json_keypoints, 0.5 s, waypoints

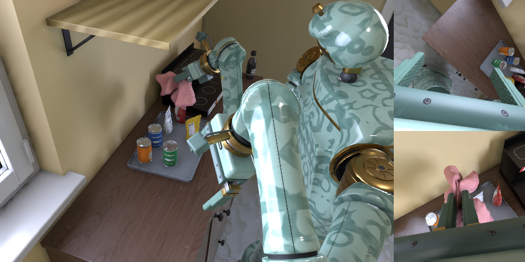R 507 -244 1070, 71 -33 -63, -49 -86 -10, 10. L 403 257 1159, 40 -18 -90, 29 -91 30, 110. Base. Camera 407 684 1609, 3 -78 -63, -100 -8 5
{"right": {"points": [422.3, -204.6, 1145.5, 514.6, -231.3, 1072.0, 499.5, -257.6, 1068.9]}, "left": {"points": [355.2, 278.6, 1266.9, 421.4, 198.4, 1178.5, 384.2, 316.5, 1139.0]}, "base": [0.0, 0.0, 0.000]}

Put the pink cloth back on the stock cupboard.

{"right": {"points": [445.6, -46.4, 1104.0, 538.9, -41.5, 1027.5, 535.1, -67.0, 1025.7]}, "left": {"points": [355.0, 278.6, 1266.8, 421.3, 198.3, 1178.6, 384.2, 316.4, 1139.0]}, "base": [-0.1, 0.0, 0.000]}
